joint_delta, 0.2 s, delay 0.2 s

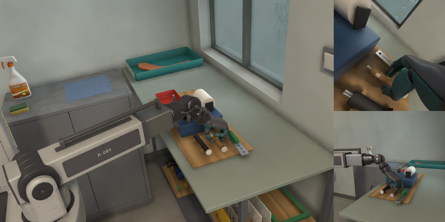R joints -12 91 88 -11 -55 18, 715 132 26, 0 0 -100, 100 -4 0, 30, tips 15 26 121, 24 71 123, 6 70 123, -8 31 77, -18 32 69. Torso joints 620. Camera 218 -816 787, 26 83 -49, 93 -36 -11

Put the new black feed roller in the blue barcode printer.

R498543496504457493508t500496500i500502500m500503500r500500500l501500500
